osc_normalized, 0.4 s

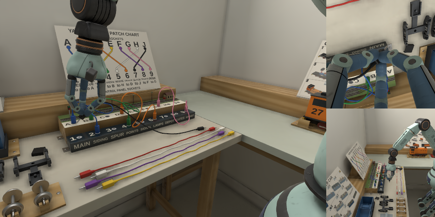R 463 239 150, 9 16 -98, 65 74 18, 4, tips 0 -11 146, 4 2 144, -12 8 146. Base. Camera -39 349 326, 76 -56 -33, -58 -81 4

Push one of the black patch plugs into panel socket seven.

[0.000, 0.000, 0.000, 0.000, 0.000, 0.000, 1.00, 0.000, 0.006, -0.006, 0.000, 0.000, 0.000, 0.006, -0.007, -0.006, 0.000, 0.000, 0.000]
